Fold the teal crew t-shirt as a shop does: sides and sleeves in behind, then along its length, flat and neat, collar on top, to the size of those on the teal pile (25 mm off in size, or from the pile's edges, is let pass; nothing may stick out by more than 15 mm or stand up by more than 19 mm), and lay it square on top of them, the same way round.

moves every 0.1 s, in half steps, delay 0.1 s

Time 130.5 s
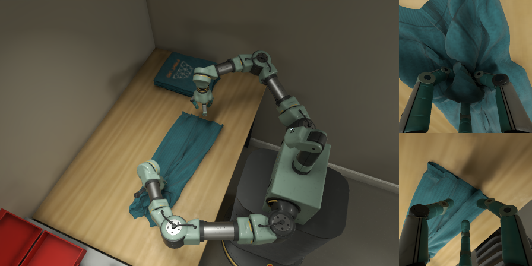C558 R499792471500600500592500462050t500466646i528517647m471517647e567734491 L442822370501600499406501535021t500516645i520489644m486491643e472755307

Lm495498503
Lt500501501i503498502
L503504497t500509502i508495503m490495504
L502500499t500524502i518490502m478488504
L502498499t500531501i524486502m470483503
L500496497t500531499i523487500m471484501
Lt500524498i518489500m475486500
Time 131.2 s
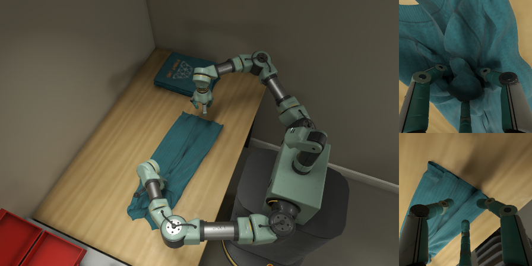C558 R499792471500600500592500462050t500466646i528517647m471517647e567734491 L442821370501600499406501535055t500536648i533481647m472484646e472755307

Lt500516498i513492499m480489499
Lt500506499i509495499m485491499
Lt500497501i503498500m489494499
Lt500490501i493504501m507504501
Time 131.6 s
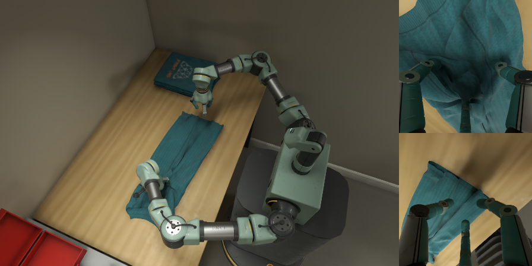C558 R499792471500600500592500462050t500466646i528517647m471517647e567734491 L441821369501600499406502535103t500560645i551470646m449471646e472755307

Lt500481500i478513499m524514499
Lt500473496i466520493m538522493
Lt500473494i466520489m537522488
Lt500477494i475514491m526516490
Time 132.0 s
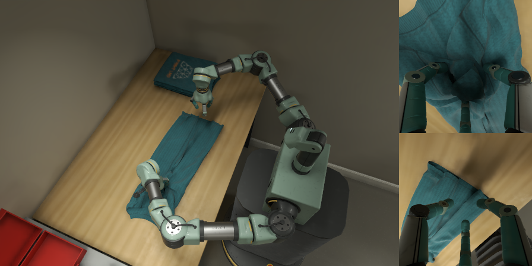C558 R499792471500600500592500462050t500466646i528517647m471517647e567734491 L442821370501600499406502535061t500541645i533481645m467481645e472755307

Lt500489499i492505499m509505499
Lt500497502i501499504m499499505
Lt500501503i504497505m497497505
Lt500501502
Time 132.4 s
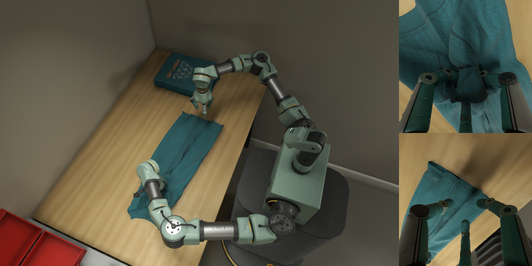C558 R499792471500600500592500462050t500466646i528517647m471517647e567734491 L442821370501600499406502535021t500521642i516492641m486493641e472755307

Lt500501502i502498502m499498502
Li502499501m499499502
Li502499501m498499502
Lt500501501m498499502
Li502499501
